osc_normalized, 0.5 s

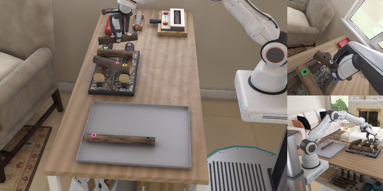R 775 -322 155, 1 -1 -100, 39 -92 1, 32, tips 22 40 176, 30 94 178, 5 93 178, -18 91 172, -39 93 155. Base. Camera 516 1390 1072, 5 -80 -60, -100 -8 2

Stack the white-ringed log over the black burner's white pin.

[-0.003, 0.001, -0.072, 0.001, 0.000, -0.006, 0.75, -0.009, -0.004, 0.000, 0.000, 0.000, 0.000, 0.000, 0.000, 0.000, -0.005, -0.007, -0.006, 0.000, 0.000, 0.000, 0.000, 0.000, 0.000]
